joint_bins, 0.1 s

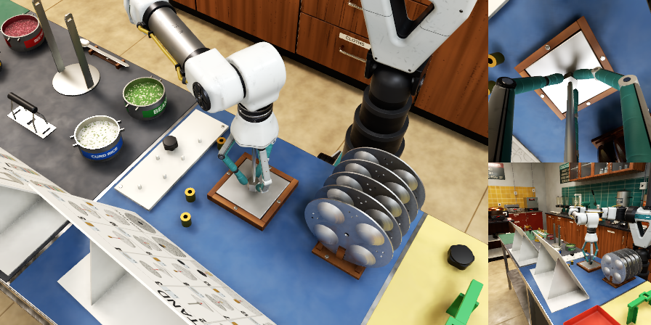R joints 99 48 -94 112 -89 88 132, 461 -133 40, 1 0 -100, -37 93 0, 21, tips 0 -17 199, 18 3 199, -9 13 198. Torso joints 284. Base. Camera 991 162 879, -53 -32 -79, -51 86 0

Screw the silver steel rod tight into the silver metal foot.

128 128 128 128 128 128 128 39 128 125 128 129 130 128 125 129 128 128 128 128 128
